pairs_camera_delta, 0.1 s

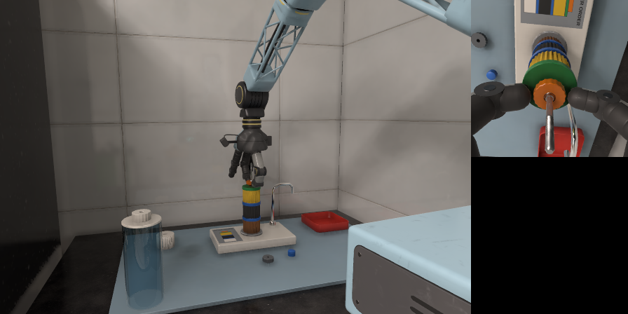R 52 86 978, 1 99 13, -30 -12 95, 36, tips 0 -31 158, 30 124 158, 0 28 160, -30 125 157. Camera 415, -1 -99 -13

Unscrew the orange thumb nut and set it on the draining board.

position x=+0 y=+0 z=+0 rotation rx=+0.0 ry=-0.9 rz=-0.1 grip=-7 thumb thumb_x=+0 thumb_y=+5 thumb_z=+0 index index_x=+0 index_y=+1 index_z=-1 middle middle_x=+0 middle_y=-5 middle_z=+0 ring ring_x=+0 ring_y=+0 ring_z=+0
